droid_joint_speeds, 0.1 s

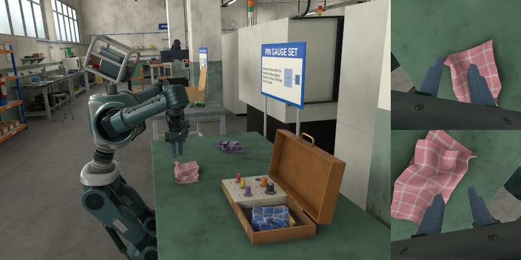R joints 116 29 -115 129 -79 67 -39, 312 -83 136, 0 0 -100, -74 -67 -1, 36. L joints 108 44 -109 127 -84 78 -41, 346 147 135, 0 1 -100, 86 -52 0, 36. Torso joints 367. Base. Camera 225 -1511 634, 12 96 -26, 99 -14 -5

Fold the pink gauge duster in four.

[-0.05, 0.07, -0.14, 0.06, -0.17, -0.09, 0.65, 0.68, -0.12, -0.15, -0.03, 0.05, -0.16, -0.11, 0.75, 0.68, 0.000, 0.000, 0.000, 0.00]
